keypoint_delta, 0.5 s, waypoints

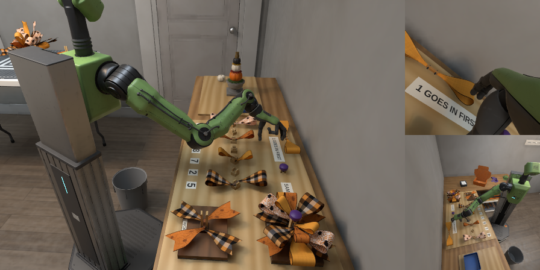R 309 704 1076, 12 97 -19, 98 -15 -15, 82, tips 15 -2 125, 23 95 126, 6 95 125, -10 40 66. Base. Camera 1593, 0 54 84, 100 0 0

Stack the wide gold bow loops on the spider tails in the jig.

R597519485487494494481511512t500499500i500501500m500500500r500500500 B500500500
